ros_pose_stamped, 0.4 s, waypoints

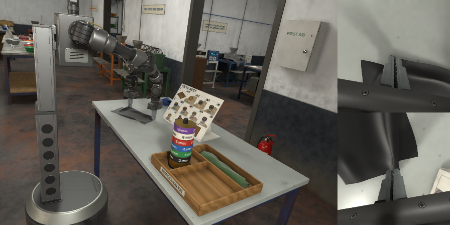R 573 -107 24, 0 0 -100, 89 46 0, 2. L 480 158 28, 1 0 -100, 50 -86 0, 2. Base. Camera -119 -1567 654, 46 82 -34, 89 -45 12
right_pose: {position: {x: 0.5732, y: -0.1071, z: 0.0236}, orientation: {x: 0.522, y: 0.853, z: 0.001, w: 0.002}}
right_gripper: {position: 0.0022}
left_pose: {position: {x: 0.4800, y: 0.1580, z: 0.0285}, orientation: {x: 0.965, y: 0.262, z: 0.003, w: 0.001}}
left_gripper: {position: 0.0024}
base: {forward: 0.0000, left: 0.0000, turn_left: 0.000}

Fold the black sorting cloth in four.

right_pose: {position: {x: 0.5607, y: -0.1120, z: 0.0550}, orientation: {x: 0.513, y: 0.859, z: 0.001, w: 0.002}}
right_gripper: {position: 0.0001}
left_pose: {position: {x: 0.4637, y: 0.1519, z: 0.0735}, orientation: {x: 0.963, y: 0.269, z: -0.002, w: 0.000}}
left_gripper: {position: 0.0004}
